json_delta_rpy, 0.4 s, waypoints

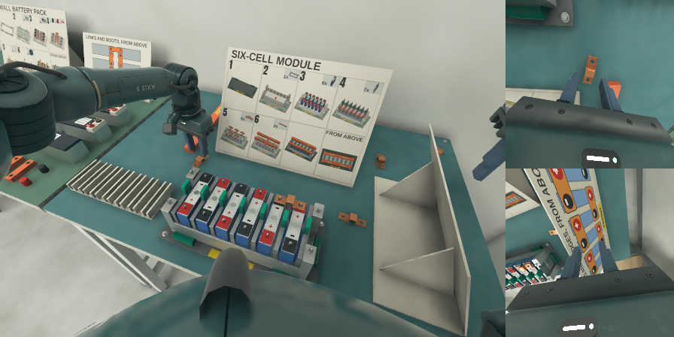R 302 -400 232, 0 0 -100, -49 -87 0, 33. L 606 113 51, 0 -1 -100, 58 82 0, 38. Base. Head -5 47. Camera 109 -6 491, 68 -6 -73, -8 -100 0

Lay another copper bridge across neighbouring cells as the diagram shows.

{"right": {"position": {"x": 0.2, "y": 0.0, "z": 0.1}}, "left": {"position": {"x": -2.4, "y": 0.9, "z": -36.1}, "rotation": {"roll": 0.1, "pitch": -0.1, "yaw": 0.4}}}
